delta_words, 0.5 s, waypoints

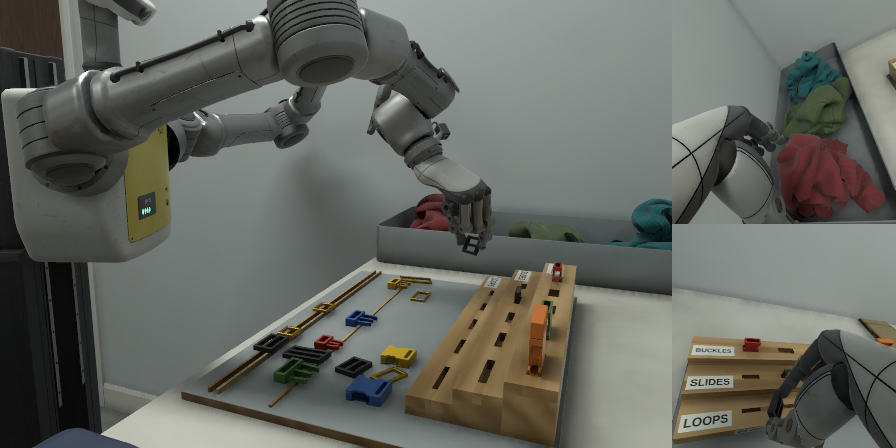R 224 202 895, 21 97 13, 56 -1 -83, 14, tips 15 28 134, 17 69 135, 7 48 70, -11 46 62. L 142 35 1309, 0 100 0, -100 0 3, 104, tips 9 10 133, 25 -112 135, 6 -113 135, -11 -113 131. Base. Camera 329, 0 19 98, 100 0 0

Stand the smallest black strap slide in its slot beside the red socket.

R right 58 down 19 near 16 tipaway 5 cw 43 tipright 22 close 14t499506499i501493498m500500500r500500500 B500500500
